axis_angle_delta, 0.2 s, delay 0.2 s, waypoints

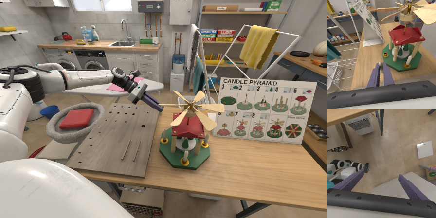R 222 -458 132, 0 0 -100, 1 -100 0, 128. L 553 311 121, 29 -73 -62, -93 -37 0, 12. Base. Head 31 39. Camera 143 45 511, 66 40 -63, 52 -85 0

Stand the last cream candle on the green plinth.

right position: 0.0 0.0 0.1; rotation: -0.22 0.01 -0.98 0.6
left position: 1.8 -10.9 -1.6; rotation: 0.00 0.01 -1.00 15.2; gripper: 0.0
base: 0.0 0.0 0.0
head: -0.1 0.0
